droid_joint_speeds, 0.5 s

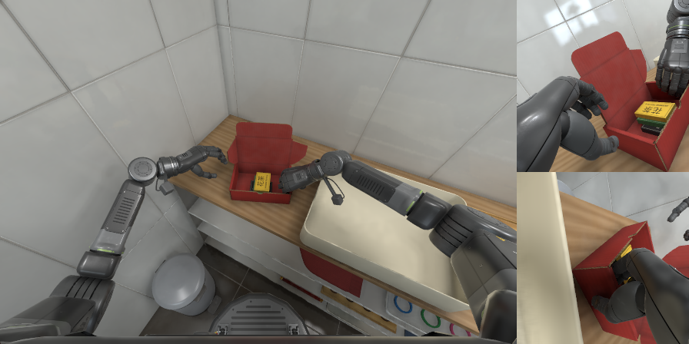R joints 50 37 -67 83 85 -50 -81, 502 -115 833, 41 4 -91, -22 97 -6, 3, tips 16 37 124, 19 58 125, 4 54 125, -12 49 121, -27 53 109. L joints 19 25 -11 91 84 -55 -45, 514 135 936, 23 -57 -79, -59 57 -57, 41, tips 15 -19 125, 21 -76 125, 4 -74 126, -13 -75 122, -28 -77 109. Torso joints 362. Base. Head 0 50. Camera 70 1 1449, 64 0 -77, 0 -100 0

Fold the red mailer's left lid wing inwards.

[0.00, 0.00, 0.00, 0.00, 0.00, 0.00, 0.00, 1.00, 0.000, 0.000, 0.000, 0.000, 0.000, 0.000, 0.000, 0.000, 0.000, 0.000, 0.000, 0.000, 0.000, 0.000, 0.000, 0.06, -0.14, -0.03, 0.63, -1.61, -0.16, 1.62, 0.58, 0.000, 0.000, 0.000, 0.000, 0.000, 0.000, 0.000, 0.000, 0.000, 0.000, 0.000, 0.000, 0.000, 0.000, 0.000, -0.001, 0.000, 0.000, 0.000, 0.00, 0.00]
